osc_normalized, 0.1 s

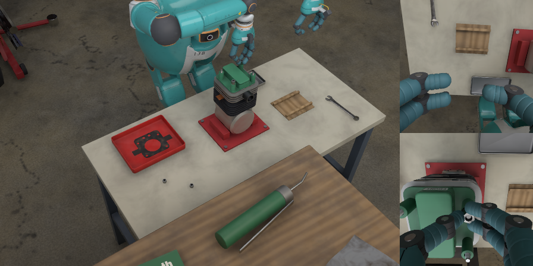R 365 -10 299, 0 -1 -100, -4 100 -1, 0, tips 0 -10 145, 12 6 146, -12 8 146. L 423 248 352, 1 0 -100, -1 -100 0, 32, tips 0 25 129, 12 -24 130, -12 -24 130. Base. Camera 1367 -857 1374, -55 37 -75, 56 83 -1

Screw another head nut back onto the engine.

[-0.002, 0.003, -0.001, 0.000, -0.006, -0.340, 1.00, 0.000, 0.000, 0.000, 0.000, 0.000, 0.000, 0.000, 0.000, 0.000, 0.000, 0.000, 0.000, 0.000, 0.000, 0.000, 0.50, 0.000, 0.000, 0.000, 0.000, 0.000, 0.000, 0.000, 0.000, 0.000, 0.000, 0.000, 0.000]
